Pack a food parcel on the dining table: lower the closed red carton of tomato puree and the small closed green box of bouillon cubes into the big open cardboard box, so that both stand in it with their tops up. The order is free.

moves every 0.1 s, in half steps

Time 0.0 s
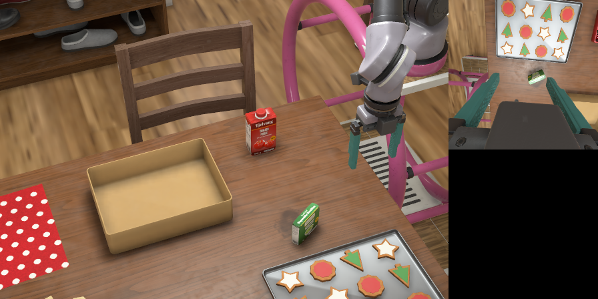C545 R568780523500600500406500467080e579664605

R501498501500500500480
R497502506500504500500
R491512511500508500500
R478530521500518500500
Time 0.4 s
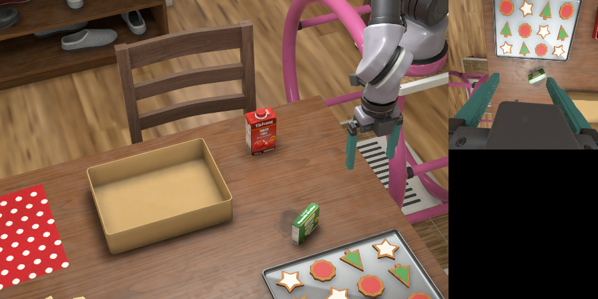C545 R566783525500600500404500472080e578664604

R464548532500528500500
R452564543499536501500
R446574548499542501500
R445578547500544500500
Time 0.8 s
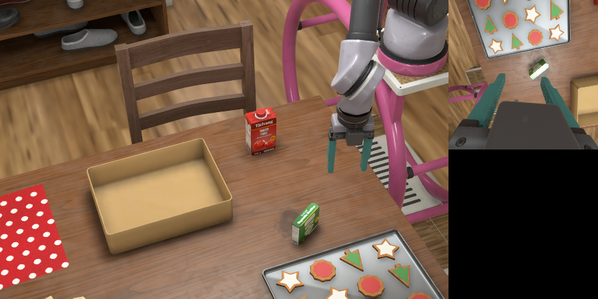C545 R555798533500600500400500500060e574667603

R447582545500546500500
R449588543500546500500
R454590541500546500500
R458594537499546501500e457546464
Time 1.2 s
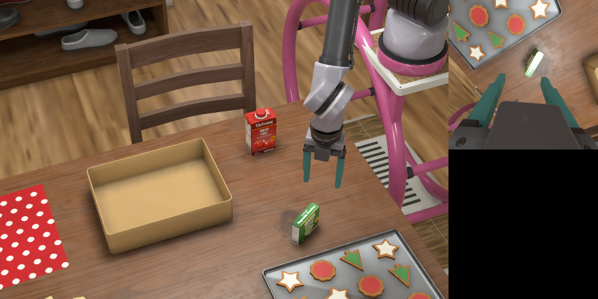C545 R544818542501600500406500534060e566674597

R464596532500544503500
R474592525500540500500
R484582515500536500500
R490560510499528501500
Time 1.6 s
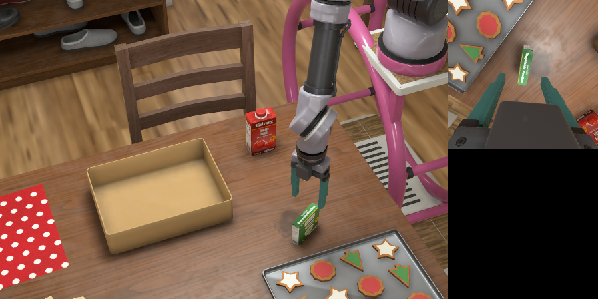C545 R539837546501600501420500560060e558686587

R498538504499518501500
R500518503
hold
hold
hold
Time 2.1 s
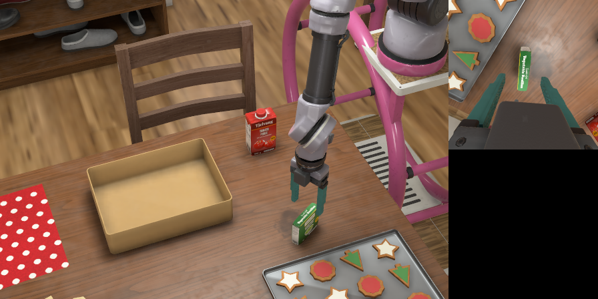C545 R539841546500600500423500564060e557689584

hold
hold
R503494503500502500500
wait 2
R501500501
